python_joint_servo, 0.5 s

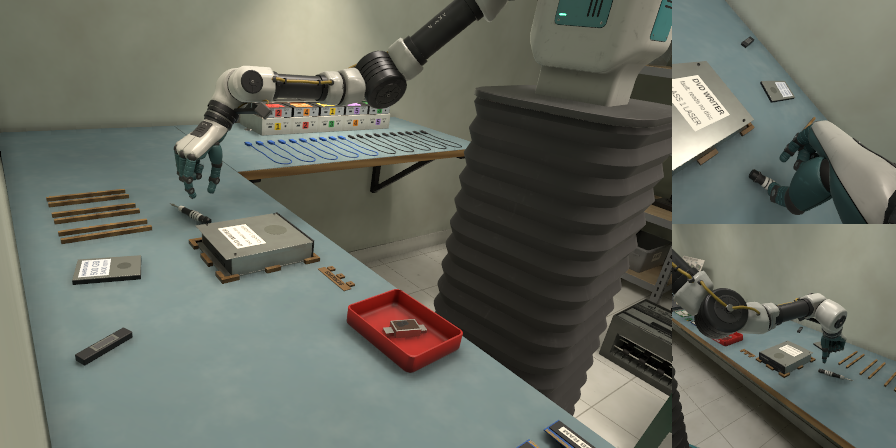R joints 22 35 66 48 -58 -28, 516 -485 875, -1 0 -100, 98 18 -1, 18, tips 15 24 124, 16 69 125, 6 44 74, -10 40 66, -22 39 60. Torso joints 456. Base. Camera 968 363 1226, -65 -65 -40, -73 67 9
arm.servo_j([0.378, 0.608, 1.153, 0.841, -1.017, -0.489])
arm.gripper.move(0.018)
arm.move_thumb(0.015, 0.024, 0.124)
arm.move_index(0.016, 0.069, 0.125)
arm.move_middle(0.006, 0.044, 0.074)
arm.move_ring(-0.010, 0.040, 0.066)
arm.move_little(-0.022, 0.039, 0.060)
torso.move(0.456)
base.move(0.000, 0.000, 0.000)

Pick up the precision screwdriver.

arm.servo_j([0.434, 0.548, 0.954, 0.845, -0.910, -0.613])
arm.gripper.move(0.009)
arm.move_thumb(0.015, 0.028, 0.123)
arm.move_index(0.015, 0.065, 0.125)
arm.move_middle(0.006, 0.044, 0.073)
arm.move_ring(-0.010, 0.040, 0.064)
arm.move_little(-0.021, 0.039, 0.058)
